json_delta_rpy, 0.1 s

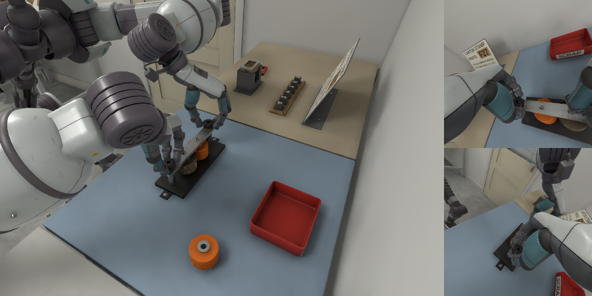R 703 -94 948, 0 1 -100, -26 96 1, 26, tips 21 36 153, 34 82 156, 8 83 156. L 703 89 945, 0 0 -100, -82 -57 0, 26, tips 20 -34 153, 34 -80 154, 9 -80 155. Base. Camera 1019 -399 1373, -36 65 -67, 87 49 0

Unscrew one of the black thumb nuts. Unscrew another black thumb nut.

{"right": {"position": {"x": 0.4, "y": 0.0, "z": -0.6}, "rotation": {"roll": 0.1, "pitch": 0.2, "yaw": -9.9}, "grip": 0.28, "thumb": {"thumb_x": 0.1, "thumb_y": -4.0, "thumb_z": 0.0}, "index": {"index_x": 0.2, "index_y": 5.1, "index_z": -1.0}, "middle": {"middle_x": 0.1, "middle_y": 4.3, "middle_z": -0.2}}, "left": {"position": {"x": 0.3, "y": 0.1, "z": 0.3}, "rotation": {"roll": 0.1, "pitch": 0.0, "yaw": -10.0}, "grip": 0.29, "thumb": {"thumb_x": 0.2, "thumb_y": 4.0, "thumb_z": -1.0}, "index": {"index_x": -0.4, "index_y": -4.5, "index_z": -0.1}, "middle": {"middle_x": 0.0, "middle_y": -5.5, "middle_z": -0.9}}}
